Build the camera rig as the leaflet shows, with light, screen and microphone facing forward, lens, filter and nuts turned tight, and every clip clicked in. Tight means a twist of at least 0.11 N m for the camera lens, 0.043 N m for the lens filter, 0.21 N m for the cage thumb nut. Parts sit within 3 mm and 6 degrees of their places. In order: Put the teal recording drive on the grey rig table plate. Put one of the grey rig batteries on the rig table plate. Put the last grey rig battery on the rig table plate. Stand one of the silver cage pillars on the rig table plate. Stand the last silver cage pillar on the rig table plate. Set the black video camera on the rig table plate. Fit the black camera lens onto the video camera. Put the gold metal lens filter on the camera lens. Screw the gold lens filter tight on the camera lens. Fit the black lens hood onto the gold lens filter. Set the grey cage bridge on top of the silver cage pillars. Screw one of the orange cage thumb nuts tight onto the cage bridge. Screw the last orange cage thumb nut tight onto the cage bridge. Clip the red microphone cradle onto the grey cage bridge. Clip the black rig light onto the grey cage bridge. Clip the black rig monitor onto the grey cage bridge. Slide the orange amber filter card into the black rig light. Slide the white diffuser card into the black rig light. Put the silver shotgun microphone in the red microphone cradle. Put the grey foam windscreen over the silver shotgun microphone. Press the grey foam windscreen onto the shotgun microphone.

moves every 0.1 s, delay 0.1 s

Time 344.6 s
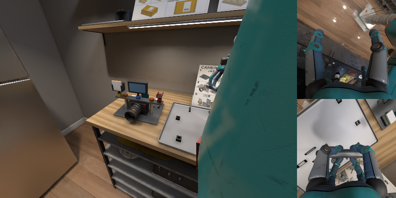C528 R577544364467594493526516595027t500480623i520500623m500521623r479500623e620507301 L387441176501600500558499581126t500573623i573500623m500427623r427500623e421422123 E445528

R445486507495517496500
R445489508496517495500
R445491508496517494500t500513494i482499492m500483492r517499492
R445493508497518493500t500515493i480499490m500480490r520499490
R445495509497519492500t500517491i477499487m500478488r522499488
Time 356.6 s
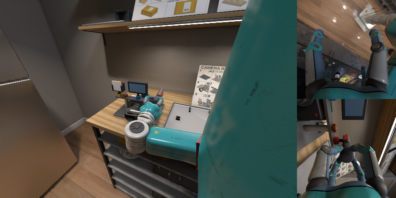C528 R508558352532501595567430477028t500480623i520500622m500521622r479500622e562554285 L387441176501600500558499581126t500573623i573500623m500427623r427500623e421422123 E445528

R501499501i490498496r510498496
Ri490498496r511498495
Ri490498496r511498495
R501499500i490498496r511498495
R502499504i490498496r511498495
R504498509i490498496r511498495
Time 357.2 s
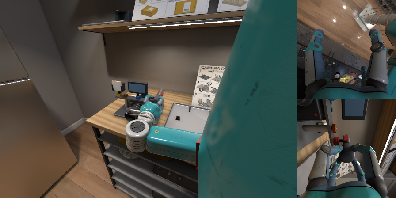C528 R509558353532501595567430477028t500480623i521500622m500522622r479500622e562554286 L387441176501600500558499581126t500573623i573500623m500427623r427500623e421422123 E445528

R504498512i490498496r511498495
R504499511i490498496r511498495
R502499506i490498496m501488495r511498495
R501499502i490498496m501488495r511498495
Ri490498496m501488495r511498496
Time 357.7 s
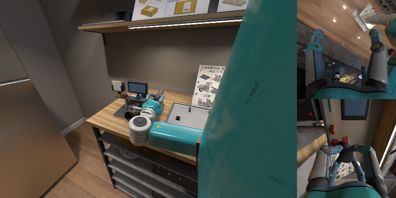C528 R510558357532501595567430477028t500480623i521500622m500522622r479500622e563553288 L387441176501600500558499581126t500573623i573500623m500427623r427500623e421422123 E445528

Ri490498496m501488495r511498496
Rt500505498i492498497m500491497r508498497
Rt500502499i497499499m500497499r503499499
Rt500499500i501500500m500501500r499500500
Rt500498500i502500500m500502500r498500500
Rt500497500i503500500m500503500r497500500
Rt500496500i504500500m500504500r496500500
Rt500491500i509500500m500509500r491500500
Rt500492500m500507500r493500500
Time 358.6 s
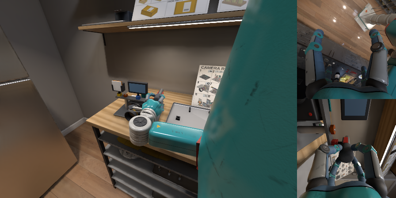C528 R510558357532501595567430477037t500475623i525500623m500526623r474500623e563553288 L387441176501600500558499581126t500573623i573500623m500427623r427500623e421422123 E445528

Rt500494500i506500500
Rr497500500
R500499498i502500500
R497499490m500501500
R495499482499499501500
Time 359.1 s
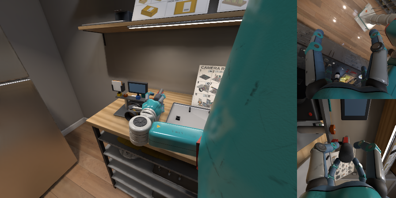C528 R510558356532501595567430477051t500468623i532500623m500532623r467500623e563553287 L387441176501600500558499581126t500573623i573500623m500427623r427500623e421422123 E445528

R494498479494498502500
R494496482487497504500t500495500i505500500m500505500r495500500
R496494489477495508500t500487500i513500500m500513500r487500500e503500489
R499492497471493511500t500479500i521500500m500521500r479500500e504500493
R501491503470491512500t500475500i526500500m500526500r475500500e503500497
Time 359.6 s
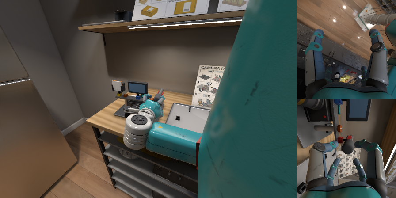C528 R507557348525527593575433499067t500459623i540500623m500540623r460500623e563554281 L387441176501600500558499581126t500573623i573500623m500427623r427500623e421422124 E445528

R503490506471491513500t500473500i528500500m500528500r473500500e500500501
R505489508473491514500t500480500i521500500m500521500r479500500e498500506
R505490509476490514500i512500499e497500510
R506490510478490514500e498499512
R508490510480490514500m500501500e498498515
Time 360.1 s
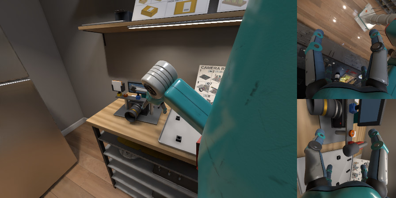C528 R508554352497572569584464541126t500428623i572500623m500572623r428500623e563554284 L387441176501600500558499581126t500573623i573500623m500427623r427500623e421422123 E445528

R509490511482489514500e501498515
R511490512484488514500e503497516
R514490514486487515500e508496516
R517490515489485515500e521493517
R521489515494481515500e535489516
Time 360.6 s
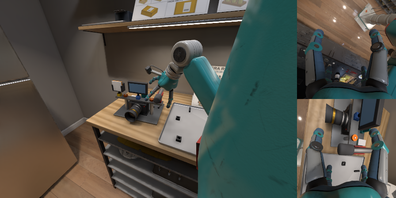C528 R514549358463583541577502564126t500427623i572500623m500573623r427500623e567552293 L387441176501600500558499581126t500573623i573500623m500427623r427500623e421422123 E445528

R524490515499477514500e537487511
R524492514506475510500e531488506
R521496513511474506500e525490503
R511503510512480502500
R501507507509487499500
